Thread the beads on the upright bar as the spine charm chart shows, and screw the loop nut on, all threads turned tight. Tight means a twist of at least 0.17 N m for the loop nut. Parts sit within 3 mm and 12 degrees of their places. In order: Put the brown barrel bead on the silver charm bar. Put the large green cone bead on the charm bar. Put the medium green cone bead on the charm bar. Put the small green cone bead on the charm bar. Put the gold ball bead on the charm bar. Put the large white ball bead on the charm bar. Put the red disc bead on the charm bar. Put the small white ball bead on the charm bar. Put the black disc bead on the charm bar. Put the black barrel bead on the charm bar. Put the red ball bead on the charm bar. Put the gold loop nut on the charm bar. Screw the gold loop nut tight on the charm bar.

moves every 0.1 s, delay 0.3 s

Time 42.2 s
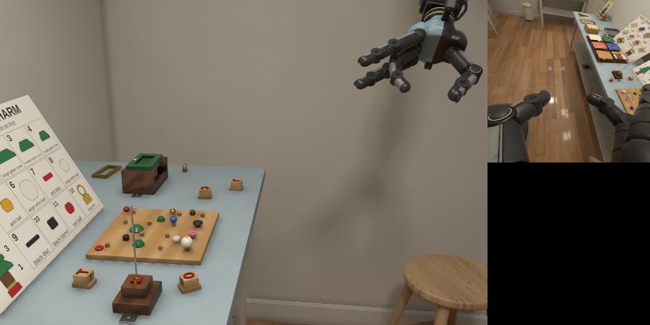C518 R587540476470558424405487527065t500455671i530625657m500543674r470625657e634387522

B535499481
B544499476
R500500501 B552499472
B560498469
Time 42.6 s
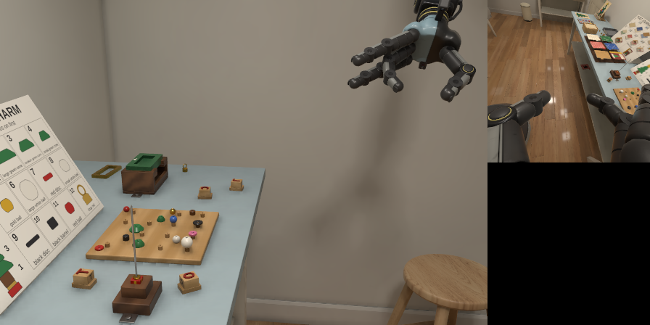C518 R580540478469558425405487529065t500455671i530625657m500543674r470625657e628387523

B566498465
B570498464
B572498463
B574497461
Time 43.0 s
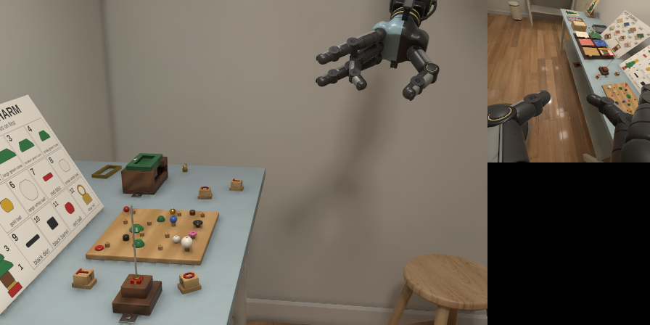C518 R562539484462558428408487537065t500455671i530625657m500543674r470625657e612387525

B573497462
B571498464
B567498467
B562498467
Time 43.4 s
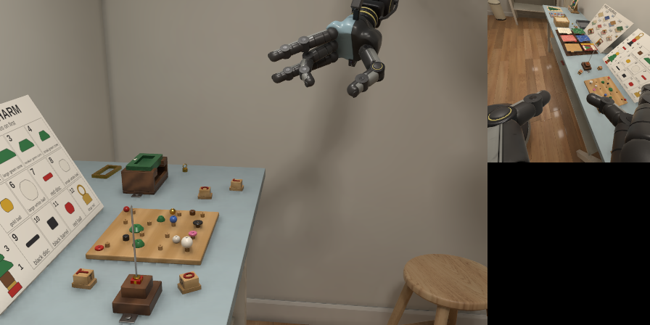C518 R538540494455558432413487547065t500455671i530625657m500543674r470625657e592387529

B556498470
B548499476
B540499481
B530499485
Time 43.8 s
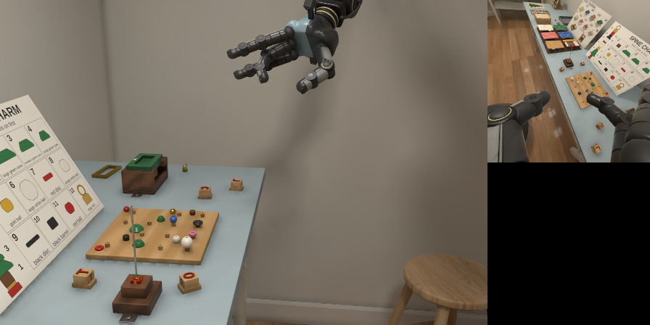C518 R517540505449558437418487555065t500455671i530625657m500543674r470625657e574387535

B519499489
B508500496
hold
hold
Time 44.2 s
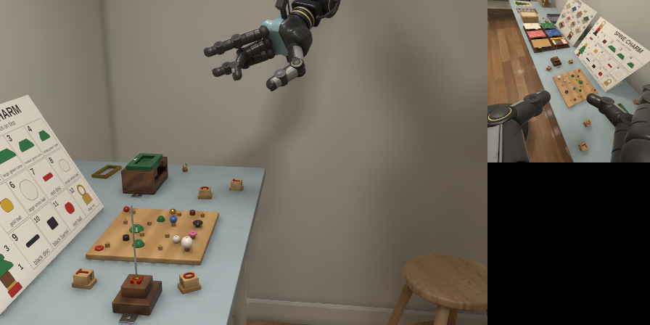C518 R505540513445558440421487559065t500455671i530625657m500543674r470625657e566387538

R500500499
hold
hold
hold
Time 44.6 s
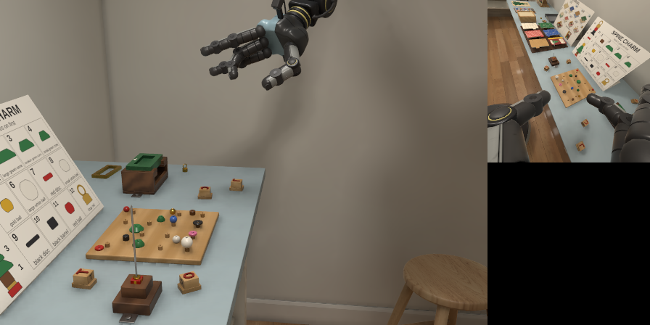C518 R505539513445558440421487560065t500455671i530625657m500543674r470625657e565387538

R500503500e500503500
R500509500e500509500
R500516500e500516500
R500521500e500521500
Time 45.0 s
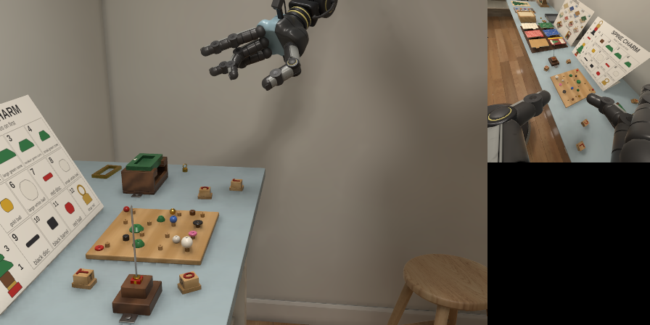C518 R505540513445558440421487560065t500455671i530625657m500543674r470625657e566388538

R500526500e500526502
R500528500e499527503
R500524500e500524501
R500522499e500522500
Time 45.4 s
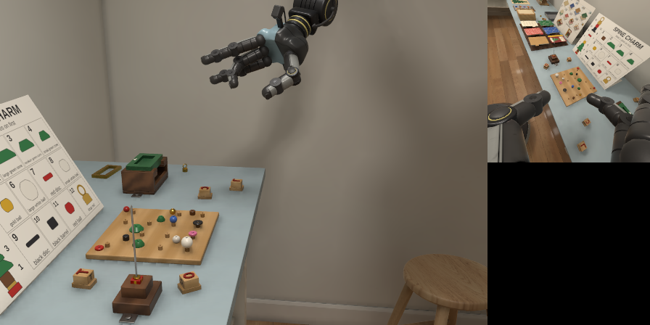C518 R505546513445558440421487560065t500455671i530625657m500543674r470625657e565393538

R500522499e500522500
R500521499e500521499
R500522500e500522499
R500523500e500523500
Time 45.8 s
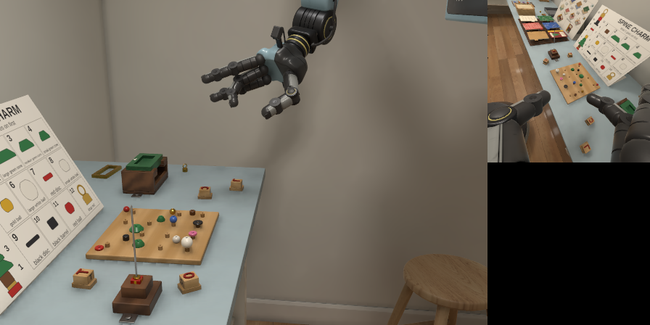C518 R505557513445558440421487560065t500455671i530625657m500543674r470625657e565406539

R500522500e500522500
R500521500e500522500
R500521500e500521500
R500521499e500521500
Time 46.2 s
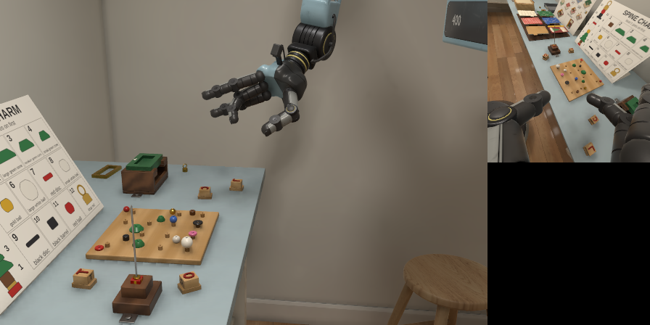C518 R505565513445558440421487560065t500455671i530625657m500543674r470625657e565413539

R500518500e500518498
R500512500e501513496
hold
hold
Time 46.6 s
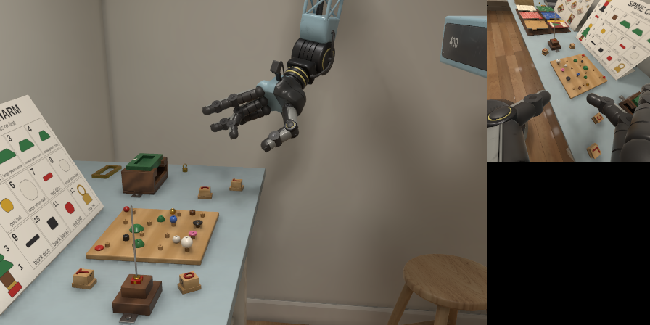C518 R505574513445558440421487560065t500455671i530625657m500543674r470625657e565422539

hold
hold
hold
R500492499
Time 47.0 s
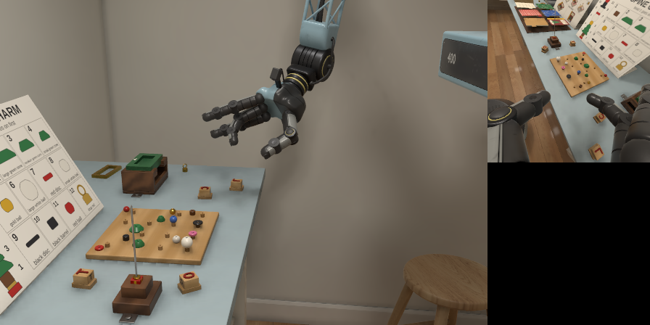C518 R505577513445558440421487560065t500455671i530625657m500543674r470625657e566425538

R498484497500502499500
R494479493500505498500
R488480488499509497500
R483485484499513495500
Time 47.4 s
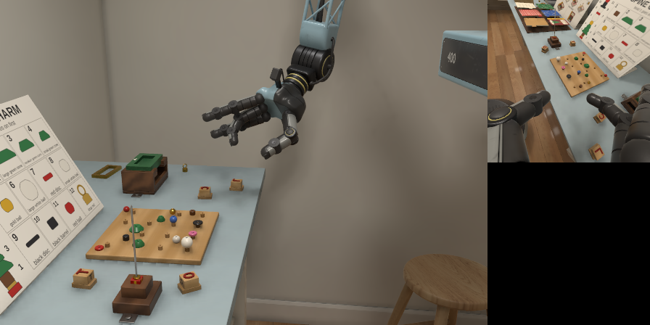C518 R504575513445558440421487560065t500455671i530625657m500543674r470625657e566422536

R480492481498515494500
R477499477498516494500
R476505476498515494500
R476508477499512495500
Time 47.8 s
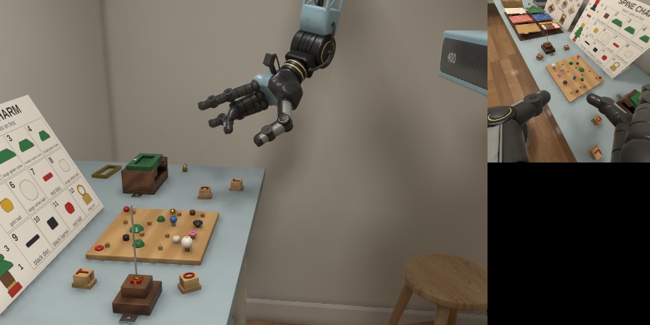C518 R499568508440561447430492571066t500455671i530625657m500543674r470625657e566414530

R479510479499509497500
R483510483
R489509488500502500500
R493504494
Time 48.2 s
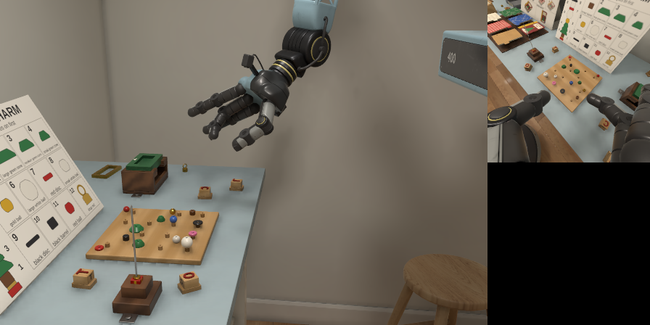C518 R491570500436564457443499582066t500455671i530625657m500543674r470625657e563413528

R497501497
R499500499
hold
hold
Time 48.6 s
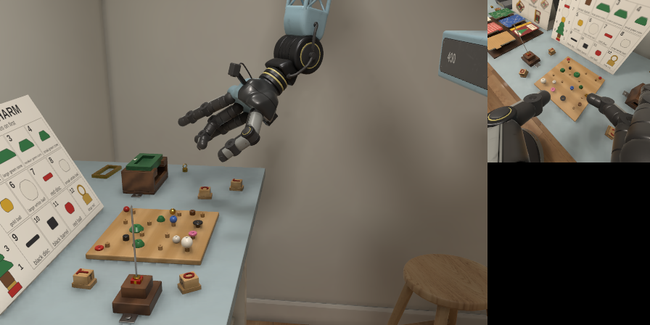C518 R485573494435564459447500585066t500455671i530625657m500543674r470625657e558416527

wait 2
R500501500500498499500t500503495m500497495
R499503501501495498500t500507489m500493489
R497505502503492497500t500510487m500491487
R496507503504489497500t500510490m500490491
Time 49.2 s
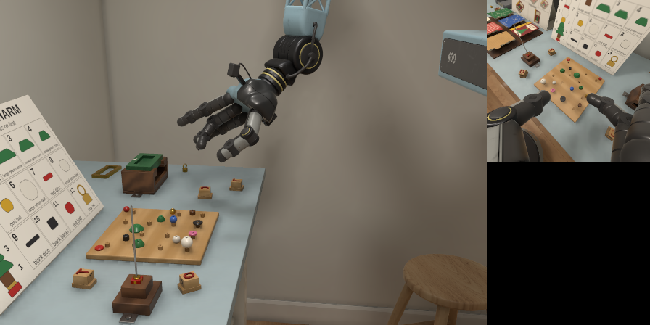C518 R485573494435564459447500585065t500455671i530625657m500543674r470625657e558416527

R495508502505486496500m500490496
R495509502506484495500m500490499
R494510503507483495500t500502501m500495500
R494510502507482495500t500503501m500495500
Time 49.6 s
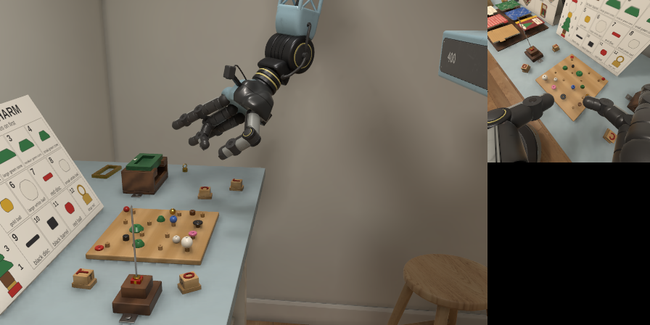C518 R484575495442568455438499579045t500465659i530625657m500533661r470625657e555417526

R494510502508482496500t500504502m500496500
R494511501508482496500t500504501m500496500
R494511501508482497500t500506501
R494511501509482497500
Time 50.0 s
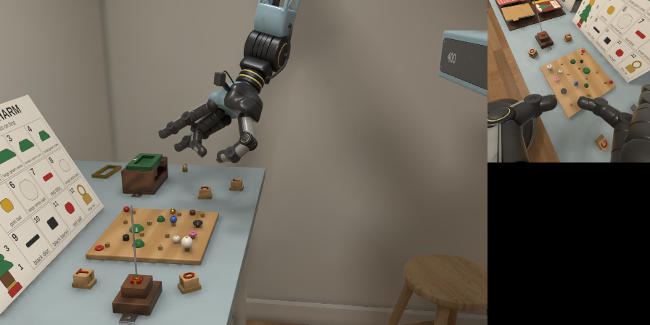C518 R482580496460576449419497559031t500470657i530625657m500524660r470625657e543418517

R494510501509482498500t500504500
R495510501509482498500t500500499i500499501m500497499r500499501
R495511501509482499500t500499500i500499500m500499500r500499500e477506477
R495511501509482500500t500499500e478506477
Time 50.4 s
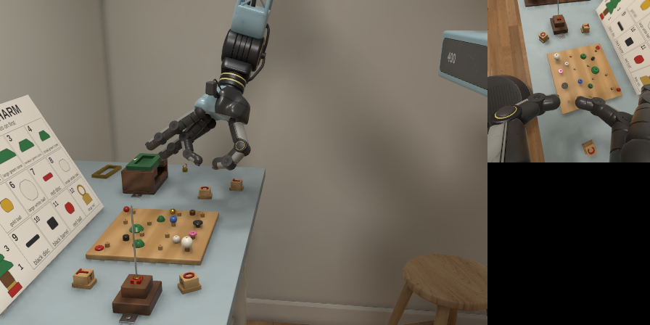C518 R480585496476583450407495536023t500475658i530625657m500521660r470625657e533420509

R494511501509482500500t500502500i500501499m500501500r500501499e481506479
R494511501509482500500t500502500e483506481
R495511502509482501500m500501500e485506482
R496511501509482502500e487505484
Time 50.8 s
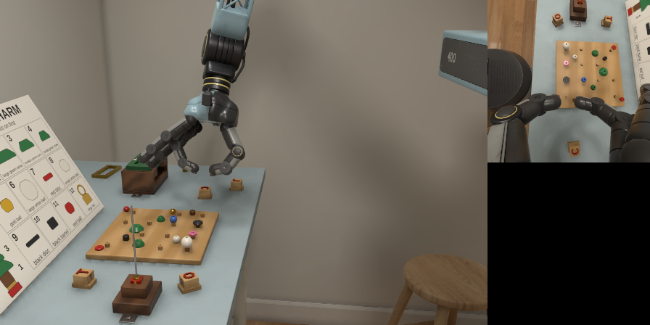C518 R479589497488589455401492510022t500475658i530623658m500520660r470623658e525423500

R496511500509482503500e488505485
R496511501508482503500
R495511501508482503500
R496511501508483504500
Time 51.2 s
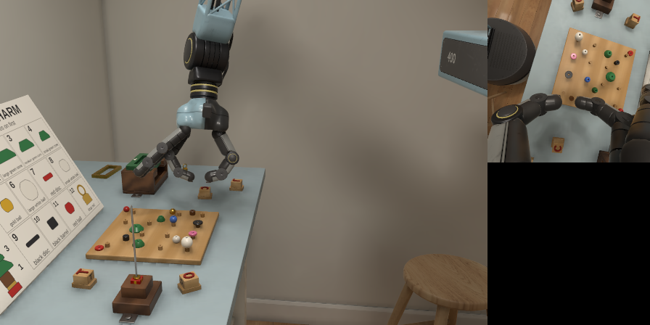C518 R477593498496593463401491487021t500477658i530625656m500521660r470625656e520424496

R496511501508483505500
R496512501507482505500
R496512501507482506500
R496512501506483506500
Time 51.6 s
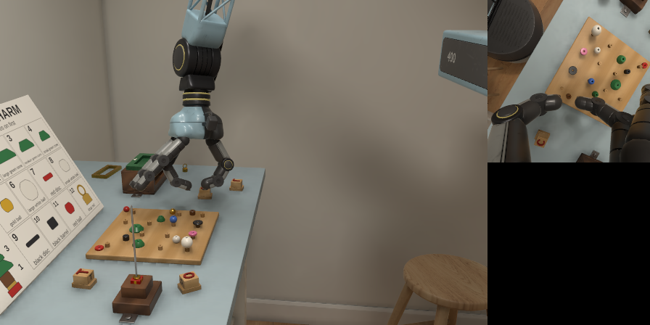C518 R475598498500596473409489461021t500477658i530625656m500521660r470625656e517426491

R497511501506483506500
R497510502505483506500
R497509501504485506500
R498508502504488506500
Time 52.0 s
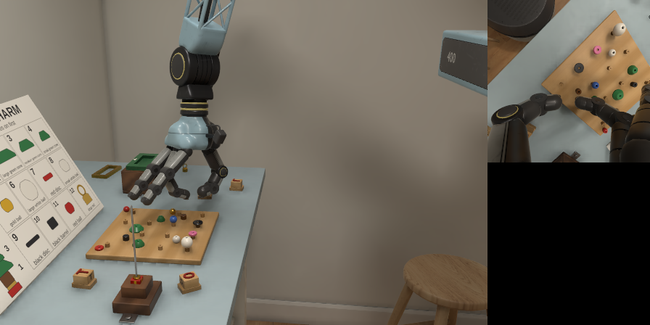C518 R473604499497598482424486436021t500477658i530625656m500521660r470625656e515429492

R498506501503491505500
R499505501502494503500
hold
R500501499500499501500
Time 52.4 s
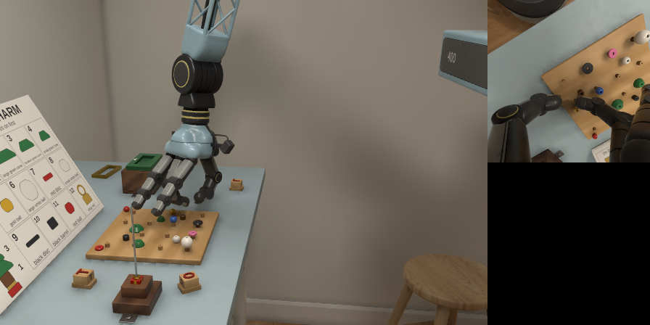C518 R472607500492599487440485421021t500477658i530625656m500521660r470625656e516431496

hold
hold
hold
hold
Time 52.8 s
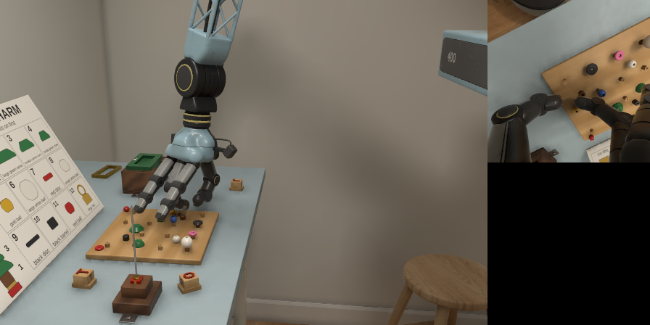C518 R472608500491599487444485419021t500477658i530625656m500521660r470625656e517431497

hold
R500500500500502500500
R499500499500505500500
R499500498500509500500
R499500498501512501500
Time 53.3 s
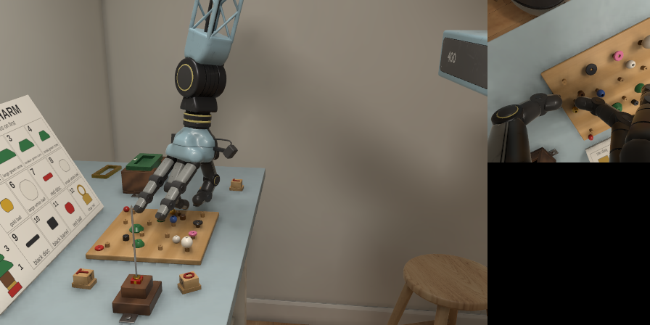C518 R472608500491599487443484419021t500477658i530625656m500521660r470625656e517431497

R498500497501515501500
R497500496501517501500
R497501496501519501500
R498501496502520501500
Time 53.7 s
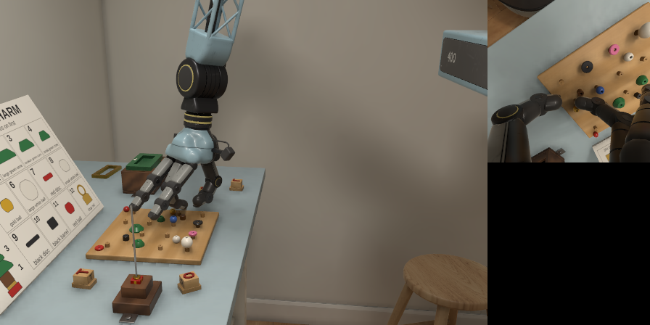C518 R471608499488599490431484429021t500477658i530625656m500521660r470625656e516431496

R498501496502520501500
R497500495502519501500
R497500496502519501500
R497500495501520501500
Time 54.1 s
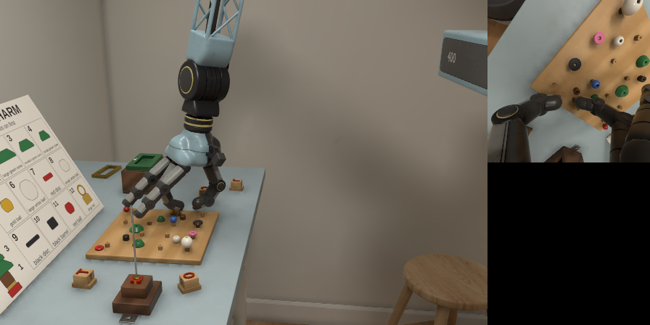C518 R470609498485599496414485451021t500477658i530625656m500521660r470625656e514430491

R497501496501520501500
R497501496502519501500
R497500496502519500500
R497500495502518500500
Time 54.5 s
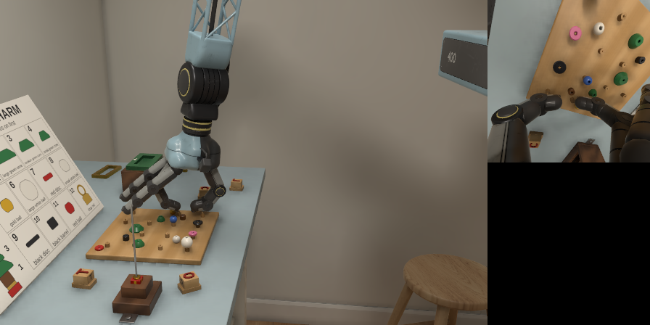C518 R469609496483599502404484477021t500477658i530625656m500521660r470625656e512430485

R497500496502516500500
R498500497502514500500
R498500498501510500500
R499500498501507500500
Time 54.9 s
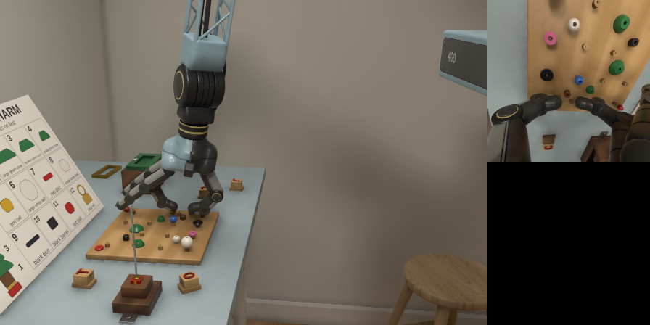C518 R468609495484598508401484499021t500477658i530625656m500521660r470625656e508430477

hold
hold
R500500500500500500500
hold
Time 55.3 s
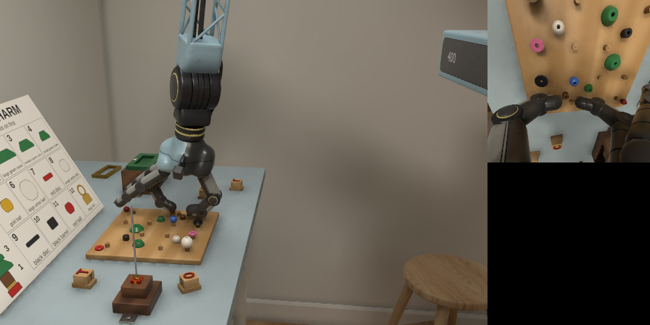C518 R467609494485598511402484513021t500477658i530625656m500521660r470625656e505431468

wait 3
R501501500
R502502501500501499500
R503502501
R501503501
R501503501
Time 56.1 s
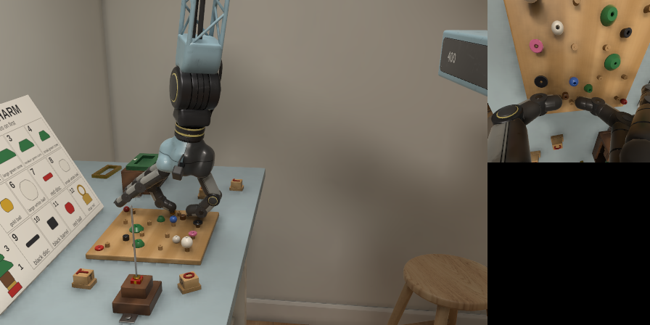C518 R467610494486598511402484513021t500477658i530625656m500521660r470625656e505431467

R499504500
R498504499
R499504500
R500503501
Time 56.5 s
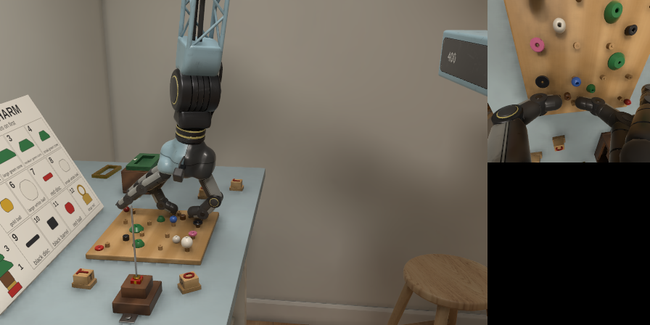C518 R468611495487598511402485514021t500477658i530625657m500521660r470625656e505432467

R500503500
R500503499
hold
hold
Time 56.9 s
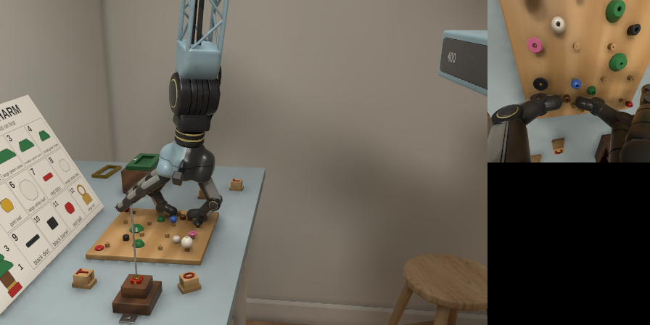C518 R467612494487598511402485514020t500477657i530625656m500521660r470625656e504433467

Rt500499502
hold
hold
Rt500498502
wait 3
Rt500502501m500497500
Rt500504501m500495500
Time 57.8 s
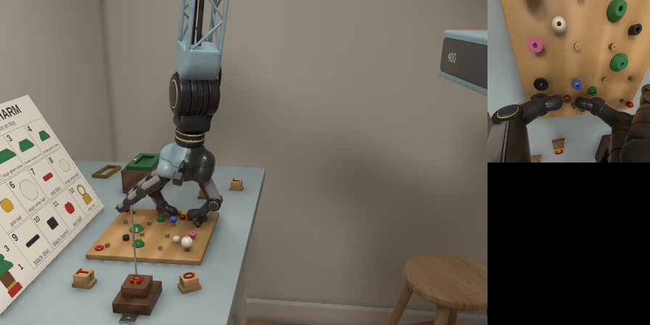C518 R468612494487598511402485513020t500478657i530625656m500521660r470625656e504433467

R499501500
Rt500503501m500495500
Rt500503501m500495500
R500501501m500495500
Rt500499500m500499500
Ri500496503m500499499r500496503
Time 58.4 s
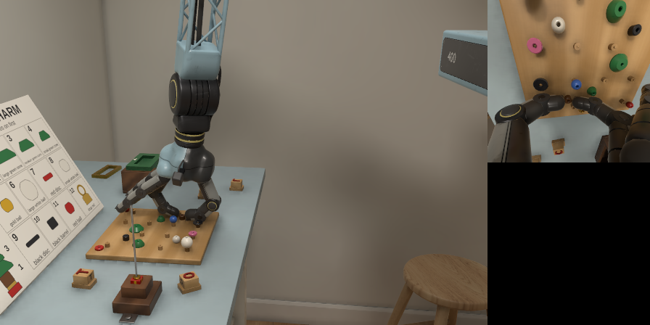C518 R467612494487598511402485513010t500482657i530625656m500515660r470625656e504433467

R500501500i500494505r500494505
Rt500501500i500493506m500497499r500493506
hold
Ri500495504m500498499r500495504
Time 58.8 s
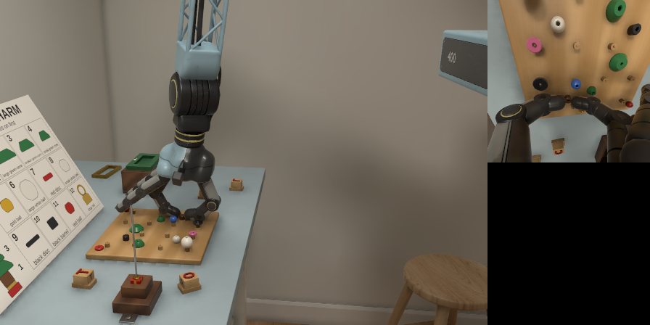C518 R467612495487598511402485513008t500482657i530624657m500514660r470624657e504433468

hold
R500500499t500503499i500495503m500496498r500495503
R500498499i500493505m500495498r500493505
R500494500i500492505r500492505
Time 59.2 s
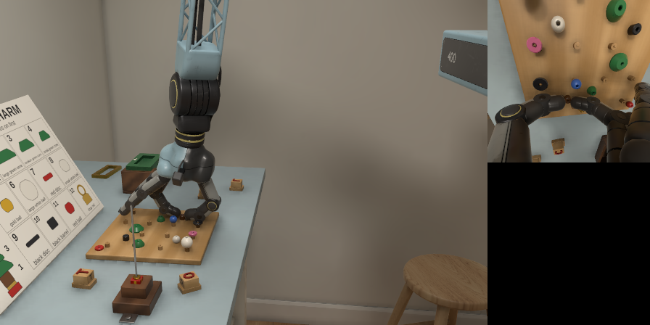C518 R467612495487598511402485513008t500482657i530616664m500513660r470616664e504433468

R500488500i500492505r500492505
R500480499499500500500t500503499i500493504m500496498r500492504
R499471497498499500500i500493504r500493504
R499463490496499500500i500494504r500494503
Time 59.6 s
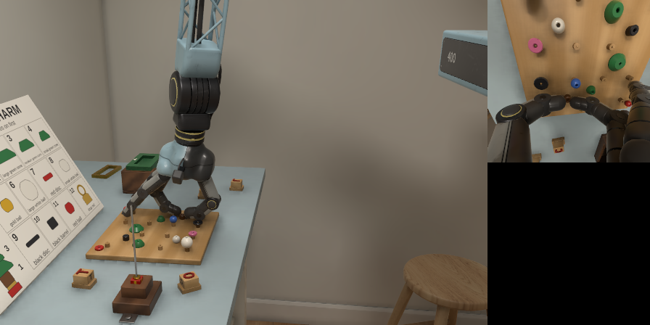C518 R467610494486598511402485514006t500483657i530607670m500512659r470607670e505431467

R498458479493498499500
R497456469490498498500i500496502m500495498r500497502
R496458461489499498500
R496461457490501498500e515474466
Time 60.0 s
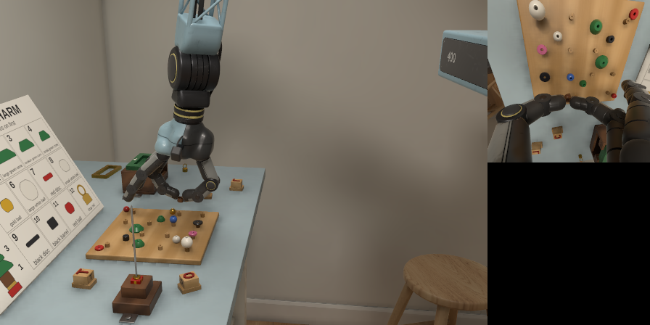C518 R467598491486599507402485513005t500483658i530601673m500512659r470601673e508423463

R495465453492503497500e513478458
R493468449495505497500e513480456
R492472447499508496500e514482460
R492477447501510496500e514485459
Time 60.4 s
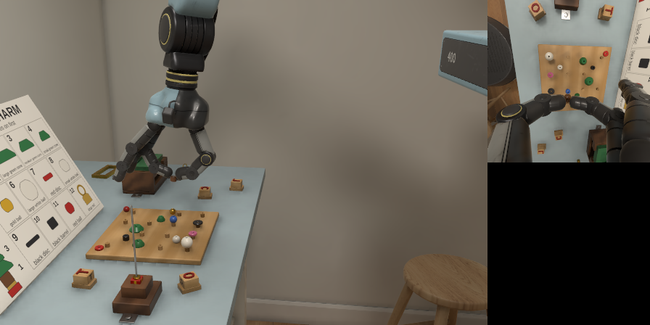C518 R466580473489599493402490515005t500483658i530598675m500511660r470598675e517408448

R492481446503511496500e512490455
R492486448505511496500e510495453
R493493452505510496500e506501455
R494501462504508497500e502507461
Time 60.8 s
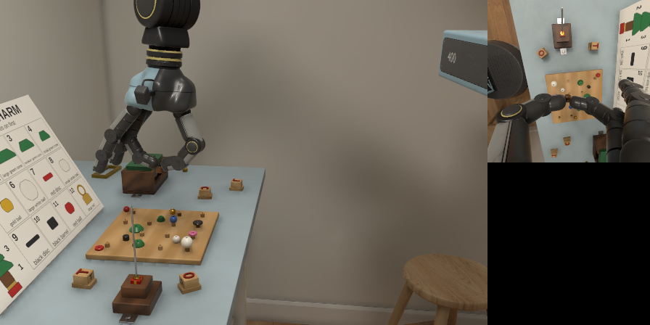C518 R463570452493600494404494528005t500483658i530598675m500511660r470598675e522402431

R496507474503505498500
R497508484
R499505493
R500503498
